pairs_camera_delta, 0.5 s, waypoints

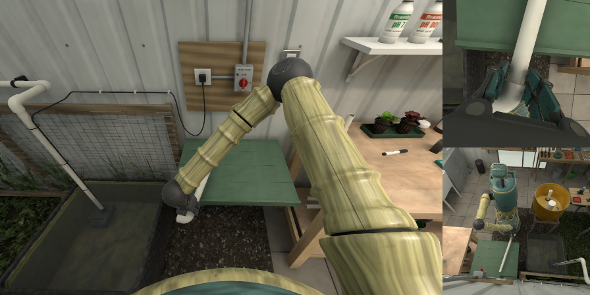R -132 268 784, 9 51 86, 97 15 -19, 41. Base. Head -9 41. Camera 1497, 0 -75 -66

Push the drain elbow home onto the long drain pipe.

position x=+9 y=-24 z=+28 rotation rx=-0.5 ry=+0.0 rz=+0.0 grip=-11 | base forward=+0 left=+0 turn_left=+0.0 | head pan=+0.1 tilt=+0.0
